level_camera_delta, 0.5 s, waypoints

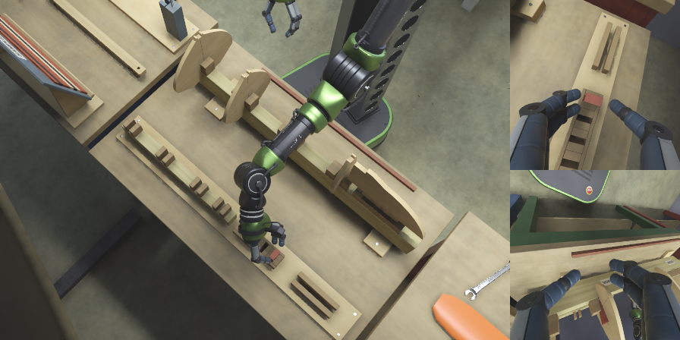R 73 1282 919, 3 81 -58, 84 -33 -43, 41, tips 0 -29 145, 12 29 147, -12 29 146. L 37 1316 246, 39 85 -35, -49 -13 -86, 40, tips 0 29 145, 12 -28 147, -12 -28 147. Base. Camera 1424, -1 94 34, 100 1 0

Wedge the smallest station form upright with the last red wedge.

R500500500500500500501t500500500i500500500m500500500 L499534499500500501491t500494500i500506500m500505500 B500500500
